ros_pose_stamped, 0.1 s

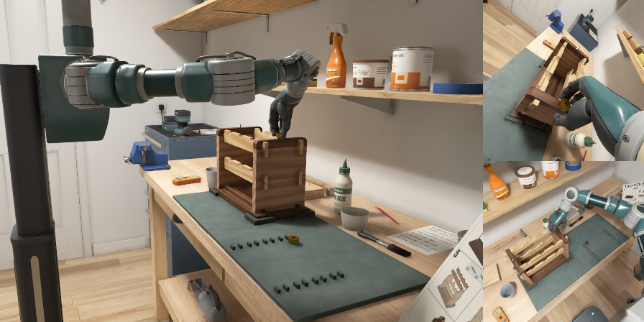R 593 -123 282, 0 0 -100, 6 100 0, 37, tips 15 22 125, 21 72 125, 5 78 126, -12 74 122, -28 74 109. Base. Camera -16 -1171 448, 41 89 -21, 91 -42 1
pose: {position: {x: 0.5925, y: -0.1235, z: 0.2819}, orientation: {x: 0.032, y: 0.999, z: 0.000, w: 0.001}}
gripper: {position: 0.0375}
thumb: {thumb_x: 0.0151, thumb_y: 0.0222, thumb_z: 0.1246}
index: {index_x: 0.0212, index_y: 0.0717, index_z: 0.1252}
middle: {middle_x: 0.0050, middle_y: 0.0777, middle_z: 0.1264}
ring: {ring_x: -0.0122, ring_y: 0.0738, ring_z: 0.1221}
little: {little_x: -0.0277, little_y: 0.0736, little_z: 0.1091}
base: {forward: 0.0000, left: 0.0000, turn_left: 0.000}

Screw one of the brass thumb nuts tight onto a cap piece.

pose: {position: {x: 0.6181, y: -0.1212, z: 0.2795}, orientation: {x: 0.038, y: 0.999, z: -0.002, w: 0.001}}
gripper: {position: 0.0344}
thumb: {thumb_x: 0.0144, thumb_y: 0.0225, thumb_z: 0.1243}
index: {index_x: 0.0210, index_y: 0.0709, index_z: 0.1254}
middle: {middle_x: 0.0040, middle_y: 0.0707, middle_z: 0.1254}
ring: {ring_x: -0.0122, ring_y: 0.0708, ring_z: 0.1211}
little: {little_x: -0.0277, little_y: 0.0735, little_z: 0.1091}
base: {forward: 0.0001, left: -0.0002, turn_left: -0.001}
